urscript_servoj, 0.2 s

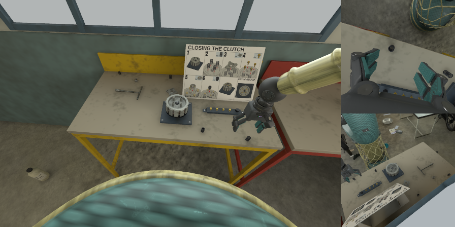R joints 145 30 10 130 -65 -34 48, 556 -276 73, 0 0 -100, -7 100 0, 95. Torso joints 644. Base. Camera 126 12 637, 63 10 -77, 16 -99 0
servoj([2.5390, 0.5228, 0.1751, 2.2710, -1.1422, -0.5860, 0.8386])
rq_move(38)
set_torso([0.644])
set_base([0.000, 0.000, 0.0000])

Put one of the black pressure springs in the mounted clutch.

servoj([2.5333, 0.5328, 0.1105, 2.2961, -1.2085, -0.5361, 0.8556])
rq_move(129)
set_base([0.000, 0.000, 0.0002])
